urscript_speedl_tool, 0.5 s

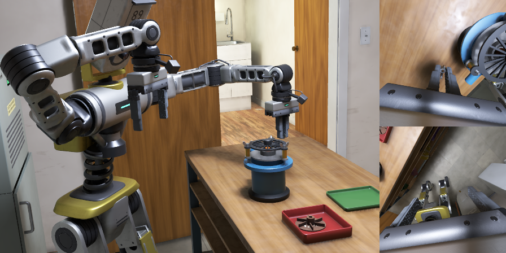R -111 274 1143, 0 100 0, -45 0 -89, 110. L 291 464 1601, 1 100 0, -87 1 -49, 13. Base. Camera 1497, -2 25 97, 100 6 0

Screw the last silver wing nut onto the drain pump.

speedl(in_tool([0.000, 0.000, 0.000, 0.00, 0.00, 0.00]), a=5) # right
rq_move(0) # right
speedl(in_tool([0.027, 0.124, -0.067, 0.00, -0.01, -1.40]), a=5) # left
rq_move(254) # left
set_base([0.000, 0.000, 0.000])
